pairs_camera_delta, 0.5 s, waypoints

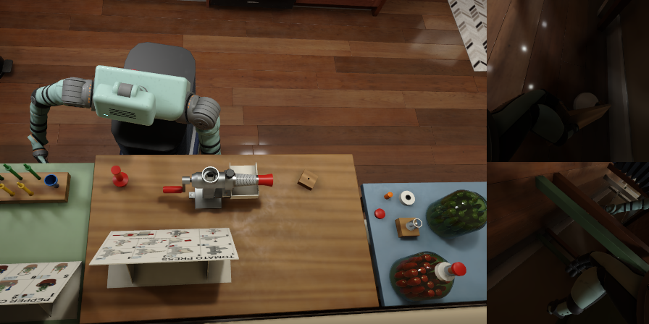R -956 92 1814, -39 89 -24, 91 41 3, 56, tips 13 5 105, 17 74 105, 4 74 105. L -177 447 1909, -32 95 -1, -46 -16 -87, 4, tips 13 -30 102, 16 -47 103, 4 -46 99. Base. Camera 2173, 12 -38 -92

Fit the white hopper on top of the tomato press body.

R: position x=+0 y=+0 z=+0 grip=+1 thumb thumb_x=+0 thumb_y=-1 thumb_z=+0 index index_x=+0 index_y=-1 index_z=+0 middle middle_x=-1 middle_y=+0 middle_z=+0 | L: position x=+0 y=+0 z=+0 rotation rx=+0.1 ry=+0.4 rz=-0.2 grip=-4 thumb thumb_x=+5 thumb_y=-32 thumb_z=-20 index index_x=+0 index_y=+10 index_z=-4 middle middle_x=+0 middle_y=+12 middle_z=-7 | base forward=-88 left=-12 turn_left=-0.1
